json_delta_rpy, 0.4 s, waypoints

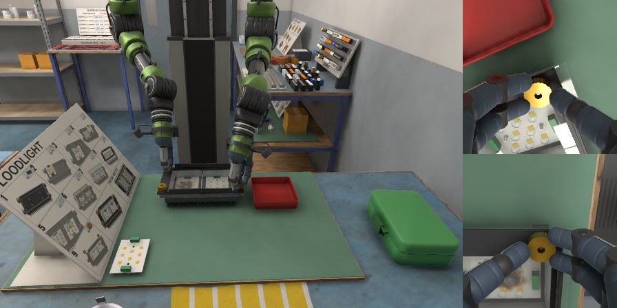R 381 -92 845, 0 0 -100, -100 -9 0, 15, tips 0 -17 144, 12 15 146, -12 15 146. L 480 130 847, 0 -1 -100, 88 -47 0, 15, tips 0 17 144, 12 -15 146, -12 -15 146. Base. Camera 1183 70 1347, -87 4 -50, 5 100 1

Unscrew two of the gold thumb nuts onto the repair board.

{"right": {"position": {"x": -1.1, "y": 0.9, "z": 8.9}, "rotation": {"roll": 0.2, "pitch": 0.0, "yaw": -4.0}, "grip": 0.11, "thumb": {"thumb_x": 0.0, "thumb_y": -1.1, "thumb_z": 0.0}, "index": {"index_x": 0.0, "index_y": 1.2, "index_z": 0.1}, "middle": {"middle_x": 0.0, "middle_y": 1.1, "middle_z": 0.1}}, "left": {"position": {"x": 0.0, "y": 0.1, "z": 7.6}, "rotation": {"roll": 0.5, "pitch": 0.1, "yaw": -4.0}, "grip": 0.11, "thumb": {"thumb_x": 0.0, "thumb_y": 1.0, "thumb_z": 0.0}, "index": {"index_x": 0.0, "index_y": -1.3, "index_z": 0.1}, "middle": {"middle_x": 0.0, "middle_y": -1.2, "middle_z": 0.1}}, "base": {"forward": 0.0, "left": -0.2, "turn_left": 0.0}}
